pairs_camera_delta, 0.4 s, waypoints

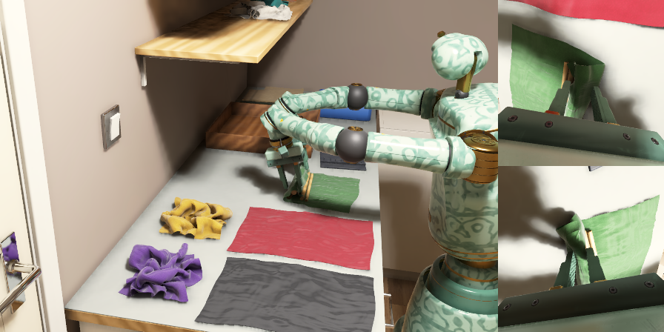R 176 1 1790, 23 96 19, 93 -16 -32, 20. L 135 53 1657, 27 91 31, -93 17 31, 36. Base. Camera 740, 3 -92 -39

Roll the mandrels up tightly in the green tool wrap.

R: position x=+0 y=+0 z=+0 grip=-7 | L: position x=+3 y=+13 z=+5 grip=+3 | base forward=+0 left=+0 turn_left=+0.0
